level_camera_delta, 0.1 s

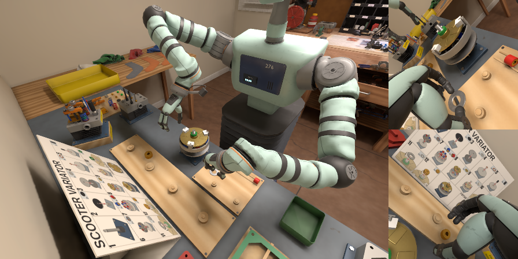R -95 414 505, -1 100 -1, -75 -1 -66, 46, tips 13 10 104, 20 68 105, 6 69 105. L 48 508 354, 0 100 1, 72 0 -70, 15, tips 15 -19 91, 15 -57 92, 5 -37 54. Base. Camera 580, -2 66 75, 100 4 0

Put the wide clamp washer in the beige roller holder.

R546498504500500500499t500500500i500500500m500500500 L501528497499500500485t499498499i501506498m500500500 B500500500
